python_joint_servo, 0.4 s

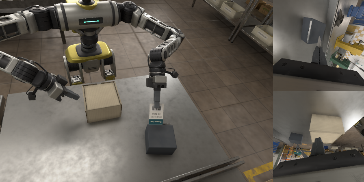R joints 101 62 -101 106 -56 58 -68, 443 -156 161, 7 64 -77, -97 -14 -21, 0. L joints 75 43 -68 100 -127 65 -52, 599 147 173, 69 -24 -69, 65 -22 73, 0. Torso joints 433. Base. Camera 940 -164 745, -57 34 -75, 39 91 12
right.servo_j([1.762, 1.074, -1.763, 1.851, -0.984, 1.011, -1.179])
right.gripper.move(0.000)
left.servo_j([1.305, 0.749, -1.184, 1.748, -2.211, 1.135, -0.904])
left.gripper.move(0.000)
torso.move(0.433)
base.move(0.000, 0.000, 0.000)

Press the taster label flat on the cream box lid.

left.servo_j([1.311, 0.642, -1.218, 2.018, -2.405, 1.398, -0.536])
